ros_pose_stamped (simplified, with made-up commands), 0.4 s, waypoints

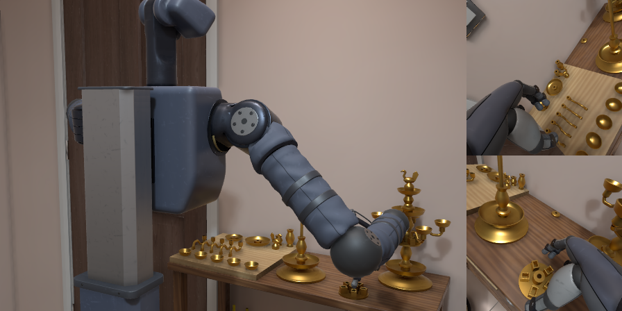R 399 -379 53, -9 34 -93, 97 24 0, 85, tips 15 -3 125, 24 96 126, 6 96 125, -10 40 66, -21 39 60. L 460 119 244, 0 0 -100, -86 50 0, 47, tips 15 -16 124, 24 -78 126, 7 -77 125, -10 -40 66, -22 -39 59. Base. Camera -876 -654 529, 89 45 -12, 45 -89 0
right_pose: {position: {x: 0.3991, y: -0.3792, z: 0.0527}, orientation: {x: -0.604, y: -0.776, z: -0.111, w: 0.142}}
right_gripper: {position: 0.0846}
right_thumb: {thumb_x: 0.0152, thumb_y: -0.0032, thumb_z: 0.1247}
right_index: {index_x: 0.0236, index_y: 0.0964, index_z: 0.1258}
right_middle: {middle_x: 0.0059, middle_y: 0.0964, middle_z: 0.1255}
right_ring: {ring_x: -0.0099, ring_y: 0.0401, ring_z: 0.0660}
right_little: {little_x: -0.0209, little_y: 0.0392, little_z: 0.0596}
left_pose: {position: {x: 0.4597, y: 0.1190, z: 0.2436}, orientation: {x: 0.498, y: -0.867, z: 0.001, w: 0.001}}
left_gripper: {position: 0.0470}
left_thumb: {thumb_x: 0.0145, thumb_y: -0.0155, thumb_z: 0.1243}
left_index: {index_x: 0.0243, index_y: -0.0778, index_z: 0.1257}
left_middle: {middle_x: 0.0065, middle_y: -0.0773, middle_z: 0.1252}
left_ring: {ring_x: -0.0096, ring_y: -0.0403, ring_z: 0.0657}
left_little: {little_x: -0.0217, little_y: -0.0393, little_z: 0.0592}
base: {forward: 0.0000, left: 0.0000, turn_left: 0.000}

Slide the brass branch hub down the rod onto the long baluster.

right_pose: {position: {x: 0.3977, y: -0.3799, z: 0.0232}, orientation: {x: -0.604, y: -0.776, z: -0.111, w: 0.142}}
right_gripper: {position: 0.0850}
right_thumb: {thumb_x: 0.0154, thumb_y: -0.0036, thumb_z: 0.1246}
right_index: {index_x: 0.0236, index_y: 0.0966, index_z: 0.1258}
right_middle: {middle_x: 0.0060, middle_y: 0.0966, middle_z: 0.1255}
right_ring: {ring_x: -0.0100, ring_y: 0.0401, ring_z: 0.0666}
right_little: {little_x: -0.0206, little_y: 0.0392, little_z: 0.0597}
left_pose: {position: {x: 0.4604, y: 0.1188, z: 0.2433}, orientation: {x: 0.498, y: -0.867, z: -0.001, w: 0.001}}
left_thumb: {thumb_x: 0.0146, thumb_y: -0.0155, thumb_z: 0.1243}
left_middle: {middle_x: 0.0066, middle_y: -0.0774, middle_z: 0.1252}
left_ring: {ring_x: -0.0096, ring_y: -0.0402, ring_z: 0.0651}
left_little: {little_x: -0.0215, little_y: -0.0393, little_z: 0.0592}
